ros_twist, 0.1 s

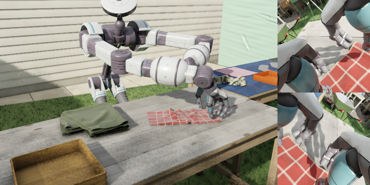R 919 158 840, 0 -1 -100, 11 99 -1, 34, tips 21 31 153, 30 85 155, 6 85 155. L 802 204 837, -1 0 -100, -64 -77 0, 34, tips 21 -31 153, 30 -85 155, 6 -85 155. Base. Camera 1739 -795 1383, -81 48 -33, 51 86 -2

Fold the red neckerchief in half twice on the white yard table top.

right_twist: {linear: {x: 0.001, y: -0.010, z: -0.029}, angular: {x: 0.00, y: 0.00, z: 0.00}}
right_gripper: {position: 0.034}
right_thumb: {thumb_x: 0.000, thumb_y: 0.000, thumb_z: 0.000}
right_index: {index_x: 0.000, index_y: 0.000, index_z: 0.000}
right_middle: {middle_x: 0.000, middle_y: 0.000, middle_z: 0.000}
left_twist: {linear: {x: 0.000, y: 0.000, z: -0.019}, angular: {x: 0.00, y: 0.00, z: 0.00}}
left_gripper: {position: 0.034}
left_thumb: {thumb_x: 0.000, thumb_y: 0.000, thumb_z: 0.000}
left_index: {index_x: 0.000, index_y: 0.000, index_z: 0.000}
left_middle: {middle_x: 0.000, middle_y: 0.000, middle_z: 0.000}
cmd_vel: {linear: {x: 0.000, y: 0.000}, angular: {z: 0.00}}
